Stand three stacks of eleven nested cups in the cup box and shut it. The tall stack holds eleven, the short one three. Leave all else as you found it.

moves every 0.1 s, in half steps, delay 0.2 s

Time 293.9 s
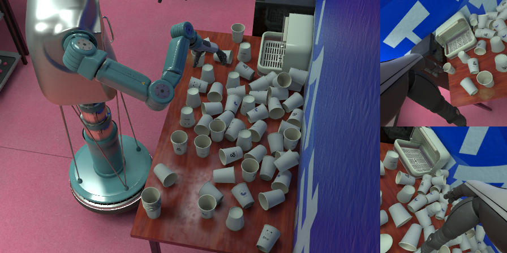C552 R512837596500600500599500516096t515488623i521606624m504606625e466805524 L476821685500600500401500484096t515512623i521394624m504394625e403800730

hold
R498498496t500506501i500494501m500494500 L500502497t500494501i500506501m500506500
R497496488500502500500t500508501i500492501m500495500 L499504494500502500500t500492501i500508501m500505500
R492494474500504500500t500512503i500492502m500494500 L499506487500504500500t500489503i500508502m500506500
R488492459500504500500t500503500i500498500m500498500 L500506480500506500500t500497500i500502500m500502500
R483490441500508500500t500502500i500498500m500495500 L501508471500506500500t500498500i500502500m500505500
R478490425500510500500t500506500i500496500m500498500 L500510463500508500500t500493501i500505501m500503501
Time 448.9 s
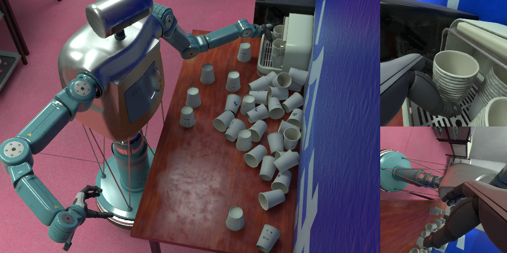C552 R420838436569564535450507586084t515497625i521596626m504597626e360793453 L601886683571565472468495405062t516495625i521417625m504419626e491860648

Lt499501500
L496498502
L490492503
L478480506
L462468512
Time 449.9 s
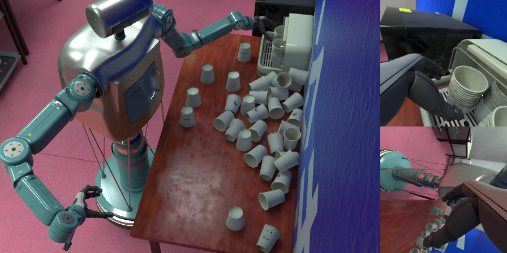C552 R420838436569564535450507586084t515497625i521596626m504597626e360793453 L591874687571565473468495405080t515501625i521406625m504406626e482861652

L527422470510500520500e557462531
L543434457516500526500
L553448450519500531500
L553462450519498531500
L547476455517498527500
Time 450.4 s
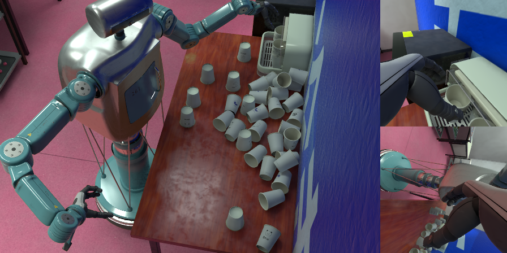C552 R420838436569564535450507586084t515497625i521596626m504597626e360793453 L593853681562576478469498405080t515501625i521406625m504406626e493853659

L537490465514500522500
L524504478509500514500
L512510487505500506500
hold
hold
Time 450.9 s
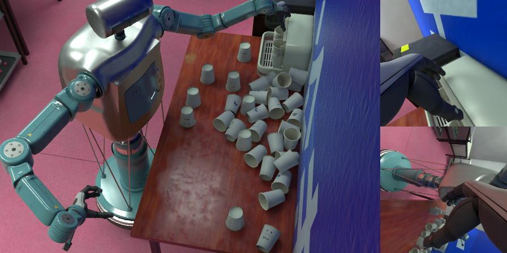C552 R420838436569564535450507586084t515497625i521596626m504597626e360793453 L604848672543590491469505405080t515501625i521406625m504406626e511840658

hold
L502510501
L500520503500502500500
L500522503
L499516502
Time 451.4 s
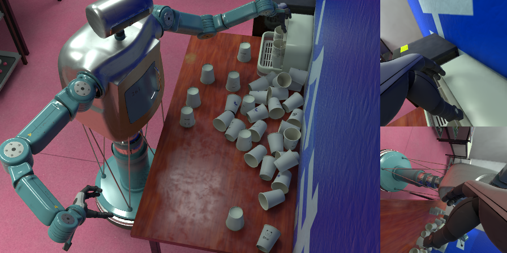C552 R420838436569564535450507586084t515497625i521596626m504597626e360793453 L605850671542590492469506405080t515501625i521406625m504406626e511840658

L490510503498500499500
L480508503498500496500t500499500
L471510506499500494500e465520514
L468512507497500493500e459522515
L469514505497500493500
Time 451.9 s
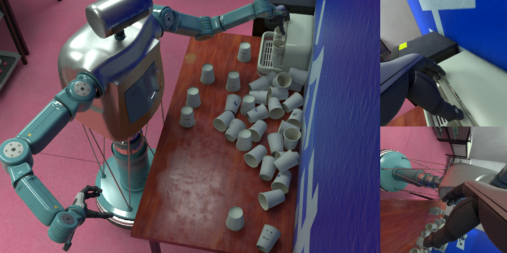C552 R420838436569564535450507586084t515497625i521596626m504597626e360793453 L603853672543590491469506405080t515501625i521406625m505406625e508843658

L474512506497500493500
L482502504
L492490501
L516484494501500506500
L536488491501500508500
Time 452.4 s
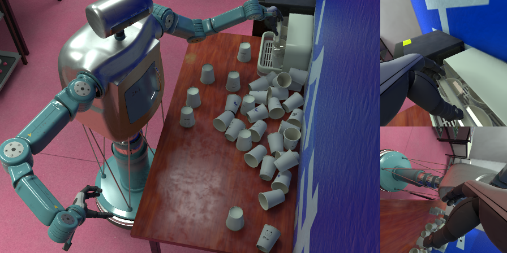C552 R420838436569564535450507586084t515497625i521596626m504597626e360793453 L596854673549587490469506405080t515501625i521406625m504405625e499848660

L532502493501500508500
L517516497
L502514501
L489510502500500497500
L478508504499500492500
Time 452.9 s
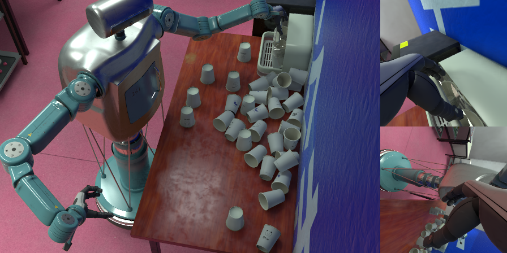C552 R420838436569564535450507586084t515497625i521596626m504597626e360793453 L601854672544589491469505405080t515501625i521406625m504406625e506844659

L469512505498500489500
L460520508496500485500
L450526511495500479500
L446532513495500476500e409544496
L449538513494500474500e407540489
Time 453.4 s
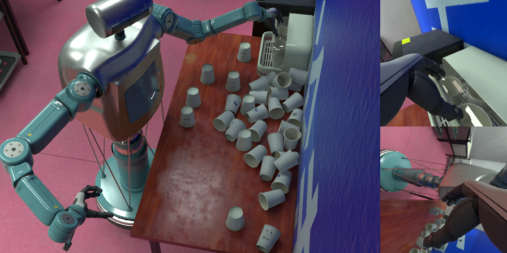C552 R420838436569564535450507586084t515497625i521596626m504597626e360793453 L595857673551585489469506405079t516500625i521406625m504406625e496850659

L455544512494500474500e411536480
L459550510494500474500e417532472
L465552507494500474500e425528468
L471552506496500475500
L478546504495500479500
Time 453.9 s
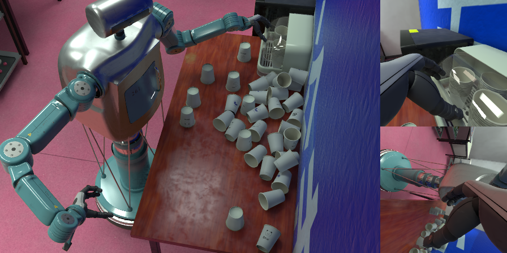C552 R420838436569564535450507586084t515497625i521596626m504597626e360793453 L583867676570570485471509405079t515500625i521406625m504406625e473861655

L483538503496500485500
L492526501498500489500
L496518502
L500512500
L500514500
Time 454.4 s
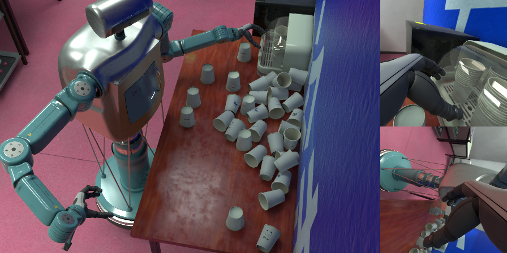C552 R420838436569564535450507586084t515497625i521596626m504597626e360793453 L577878677580557483472510404079t515500625i521406625m504406625e461865647

L500514500
L500516500
L501520498t497501500
L501522498
L503520500t494501499
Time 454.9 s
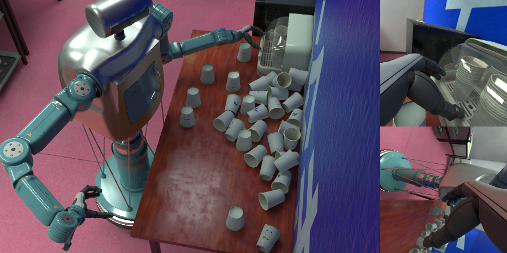C552 R420838436569564535450507586084t515497625i521596626m504597626e360793453 L577880677581556483472511405079t518500625i521406625m505406625e461866646

hold
Lt492501499m498501500
hold
Rt500496500i500504500m500504500 L501514498t491503499i500497500m497498500
Rt500491499i500509499m500509500 L500506500500500500500t490509499i500492500m497492500
Rm500509499 L496494502t490514497i500492500m497487500
Ri500505499 L488482503t490516496i500493499m498485500
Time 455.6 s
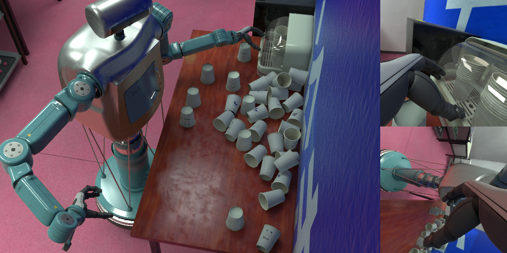C552 R420838436569564535450507586086t515496625i521597626m504597626e360793453 L577881677582555483472511404080t519501624i522405626m505405625e461866645

L476468505t495510497i500496499m500493500e476490520
Rt500499500 L460452508t504501500m502500500
L447444511t506497502
L453450510
L466462505
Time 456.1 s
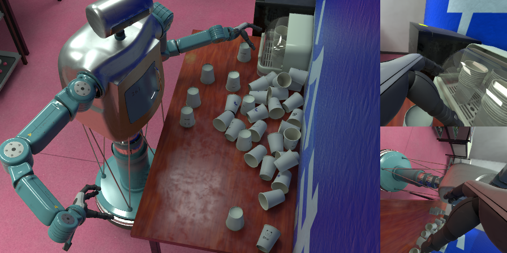C552 R420838436569564535450507586096t515488623i521605624m504606625e360793453 L572874678582555483473511404096t510516621i522395625m503391625e455864649

L483480503
hold
hold
hold
hold
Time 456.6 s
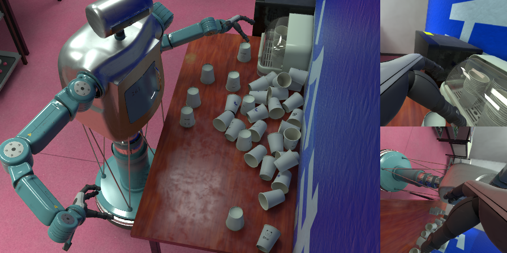C552 R420838436569564535450507586096t515488623i521605624m504606625e360793453 L564866680582555483472511404096t515513623i522395624m504393625e448861652

hold
hold
hold
hold
hold
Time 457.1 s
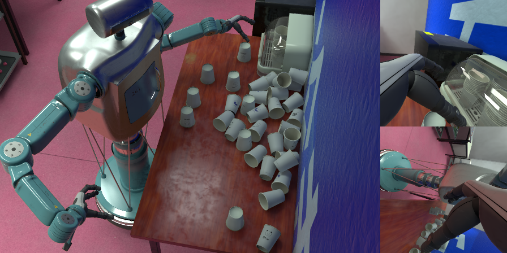C552 R420838436569564535450507586096t515488623i521605624m504606625e360793453 L564866680582555483472511404096t515513623i522395624m504393625e449861652

hold
hold
hold
hold
hold
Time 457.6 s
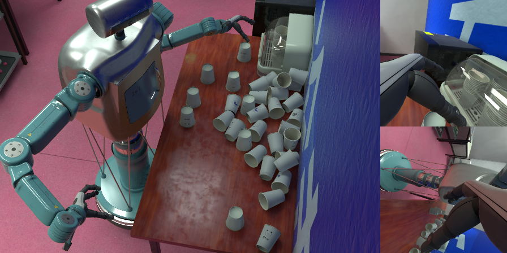C552 R420838436569564535450507586096t515488623i521605624m504606625e360793453 L564866680582555483472511404096t515513623i522395624m504393625e449861652

done
